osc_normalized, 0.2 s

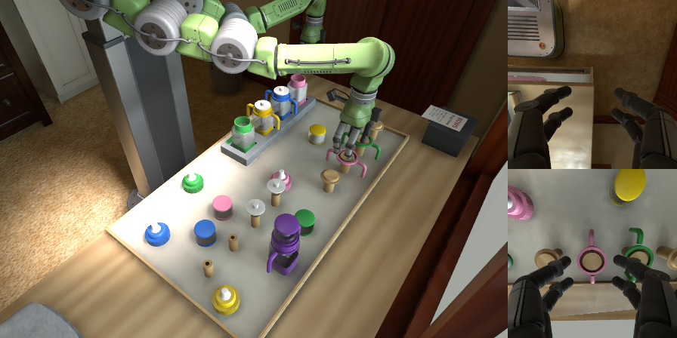R 636 93 109, 0 0 -100, -1 100 0, 62, tips 18 -39 146, 18 39 146, -18 39 146, -18 -39 146. L 265 485 50, 0 0 -100, -1 100 0, 62, tips 18 39 146, 18 -39 146, -18 -39 146, -18 39 147. Base. Camera 883 -626 760, -43 54 -72, 78 62 0

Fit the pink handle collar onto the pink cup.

[0.000, 0.000, -0.076, 0.000, 0.000, 0.000, 0.01, 0.000, 0.000, 0.000, 0.000, 0.000, 0.000, 0.000, 0.000, 0.000, 0.000, 0.000, 0.000, 0.001, 0.001, -0.084, 0.000, 0.000, 0.000, 0.01, 0.000, 0.000, 0.000, 0.000, 0.000, 0.000, 0.000, 0.000, 0.000, 0.000, 0.000, 0.000, 0.000, 0.000, 0.000]
